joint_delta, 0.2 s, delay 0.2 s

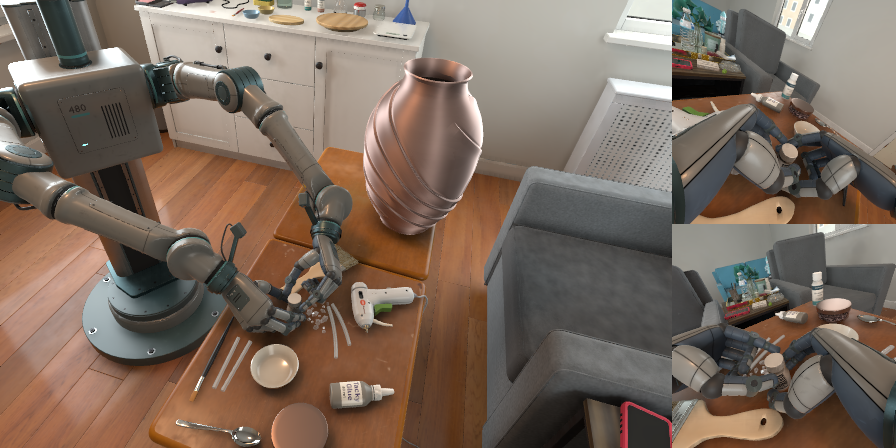R joints 95 0 59 46 -87 -18 97, 760 132 20, 17 73 -66, 97 -22 0, 39, tips 15 21 122, 24 74 123, 7 74 123, -9 31 78, -18 33 70. L joints 109 12 1 51 -113 55 123, 761 143 50, 6 -87 -49, -100 -7 0, 17, tips 15 -22 122, 16 -73 122, 6 -36 87, -9 -31 78, -18 -32 70. Torso joints 527. Camera 1169 -124 661, -57 49 -65, 62 78 5

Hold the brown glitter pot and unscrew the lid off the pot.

R494496508488513495480490t500505500i500496500m500494500r500500500l500499500 L499499501499502498500495t500495500i499501500m500500500r501500499l501500499
